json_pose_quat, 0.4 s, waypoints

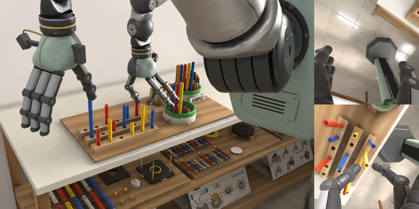R 468 -118 148, -7 -2 -100, -99 -15 7, 22, tips 0 -21 145, 23 102 129, 0 19 146, -23 103 129. L 389 292 323, 0 0 -100, 0 -100 0, 126, tips 0 76 145, 23 -74 147, 0 -74 147, -23 -74 147. Base. Camera -41 701 633, 43 -78 -46, -86 -51 5
{"right": {"position": [0.468, -0.118, 0.148], "rotation": [0.029, 0.756, -0.653, -0.020], "gripper": 0.022, "thumb": [0.000, -0.021, 0.145], "index": [0.023, 0.102, 0.129], "middle": [0.000, 0.019, 0.146], "ring": [-0.023, 0.103, 0.129]}, "left": {"position": [0.389, 0.292, 0.323], "rotation": [0.001, 1.000, 0.000, -0.001], "gripper": 0.126, "thumb": [0.000, 0.076, 0.145], "index": [0.023, -0.074, 0.147], "middle": [0.000, -0.074, 0.147], "ring": [-0.023, -0.074, 0.147]}, "base": [0.000, 0.000, 0.000]}

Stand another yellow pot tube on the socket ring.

{"right": {"position": [0.468, -0.116, 0.131], "rotation": [0.025, 0.756, -0.653, -0.020], "gripper": 0.023, "thumb": [0.000, -0.021, 0.144], "middle": [0.000, 0.020, 0.146], "ring": [-0.023, 0.102, 0.130]}, "left": {"position": [0.389, 0.291, 0.323]}, "base": [0.000, 0.000, 0.001]}
